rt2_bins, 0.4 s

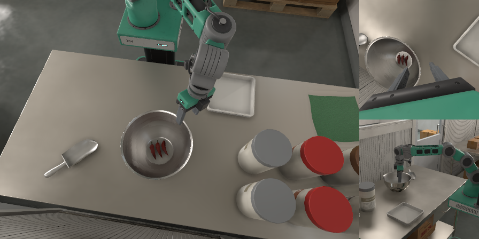R 591 285 176, 14 -14 -98, -69 69 -20, 65. Camera 884 292 836, -38 -5 -92, -15 99 1

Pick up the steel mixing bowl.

0 130 126 117 128 128 128 111
